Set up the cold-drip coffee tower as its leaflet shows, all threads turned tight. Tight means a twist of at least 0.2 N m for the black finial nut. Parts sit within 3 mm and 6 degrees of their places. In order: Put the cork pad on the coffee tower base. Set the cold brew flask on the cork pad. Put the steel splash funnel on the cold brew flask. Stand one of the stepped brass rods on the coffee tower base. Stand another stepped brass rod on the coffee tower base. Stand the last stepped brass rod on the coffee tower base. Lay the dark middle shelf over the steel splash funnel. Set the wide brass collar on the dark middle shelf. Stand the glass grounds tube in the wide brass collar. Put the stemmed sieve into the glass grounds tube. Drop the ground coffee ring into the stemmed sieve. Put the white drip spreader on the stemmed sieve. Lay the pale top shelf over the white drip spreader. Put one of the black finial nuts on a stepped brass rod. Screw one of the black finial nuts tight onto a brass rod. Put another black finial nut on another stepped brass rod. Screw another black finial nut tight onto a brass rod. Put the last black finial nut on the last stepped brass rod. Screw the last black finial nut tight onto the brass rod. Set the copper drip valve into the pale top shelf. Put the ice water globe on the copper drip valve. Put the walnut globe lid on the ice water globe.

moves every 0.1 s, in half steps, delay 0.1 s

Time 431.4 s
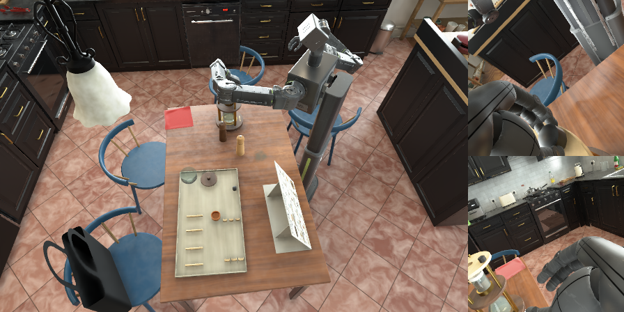C554 R597767657446550432421500562027t513520605i518559606m503559606r489560602l477561592e690774625 L503792586500600501401500488017t513475604i520445605m505446605r492465547l482465543e493732515

Lt500489497i499505498m500505498
Lt500492498i499504499m500504499
Lt500494499i499503499m500503499
L500498498500496500500t500496499i499502499m500502499
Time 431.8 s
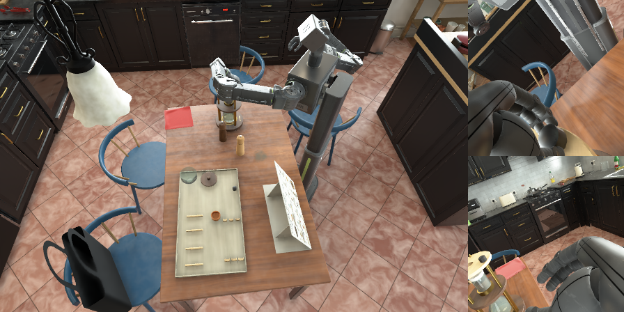C554 R597767657447550432421500562027t513520605i518559606m503559606r489560602l477561592e690775625 L503792586500600501400500493019t512476604i520445605m505445605r492464547l482465543e494731517

L500500498500484500500t500498500i500501500m500501500
L500500496500462500500t500500499i501500500m500499500
L500500496500428502500t500501500i500499500m500499500e500490442
L502500496500400502500t501502500i500498500m500498500
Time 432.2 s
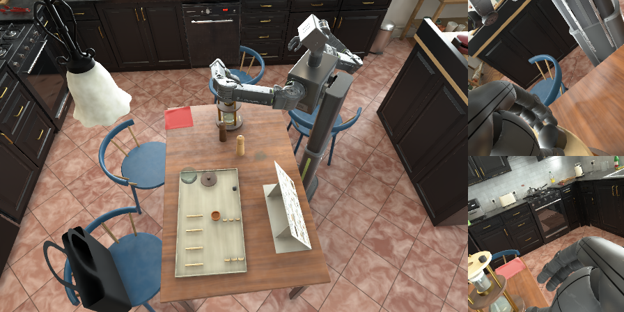C554 R597767657447550432421500562027t513520605i518559606m503559606r489560602l477561592e690775625 L503792586500600500402500480021t512477604i521444605m505444605r492464547l482465543e494731515

L502498496500382500500t501503500i500498500m500498500e509468412
L502496496502376498500t500504500i500497500m500496500
L502496496504376498500t500503500i500498500
L502498498504382500500
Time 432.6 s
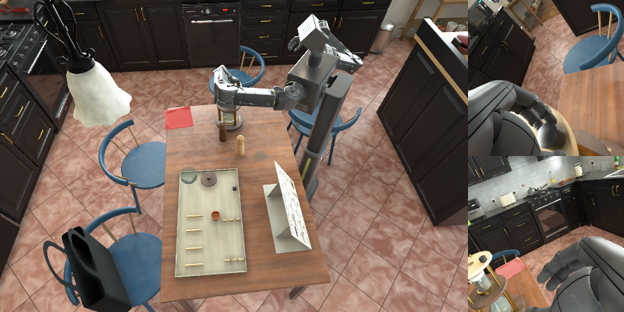C554 R597767657447550432421500562027t513520605i518559606m503559606r489560602l477561592e690775625 L503792586499600499438498422027t512480604i521441605m505441605r492464547l482465543e494726501

L504498500504396500500e526408496
L504496498502410500500r500500502l500500502e526410518
L506496498502422498500r500502505l500502504e516450510
L508498498500418498500m501500500r500501503l500501503e496520488
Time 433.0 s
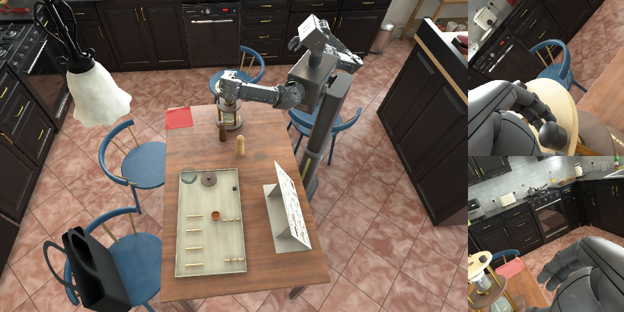C554 R597767657447550432421500562027t513520605i518559606m503559606r489560602l477561592e690774625 L503792586499600499495499400029t512481604i521440605m505439605r492464548l482465544e499712498

L504498498502400500500r500502505l501502504e480572484
L496496498502382502500r500501504
L494494500504372504500i499499500r500501504
L498496502502372504500l500500501e489502590
